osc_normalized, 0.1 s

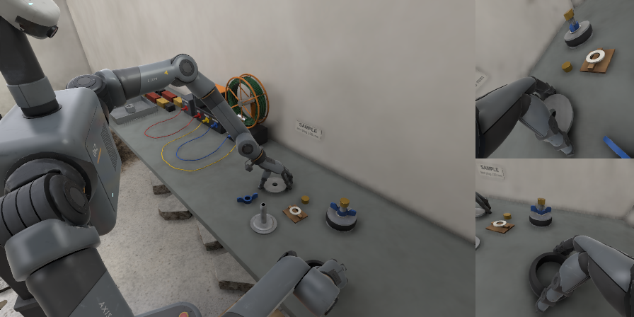R 585 -218 875, -8 45 -89, 99 16 0, 96, tips 17 -11 122, 29 103 124, 6 104 125, -13 40 67. L 634 190 864, 2 0 -100, -96 29 -2, 96, tips 17 13 122, 29 -106 123, 6 -107 124, -18 -107 121. Base. Camera 286 -588 1595, 21 80 -57, 96 -29 -6

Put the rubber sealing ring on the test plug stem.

[0.000, 0.000, 0.000, 0.000, 0.000, 0.000, -0.69, 0.000, 0.000, 0.000, -0.001, -0.008, 0.003, 0.000, 0.000, 0.000, 0.000, 0.000, 0.000, 0.000, 0.000, 0.000, 0.000, 0.000, 0.000, -1.00, 0.000, 0.000, 0.000, 0.000, 0.000, 0.000, 0.000, 0.000, 0.000, 0.000, 0.000, 0.000, 0.000, 0.000, 0.000]
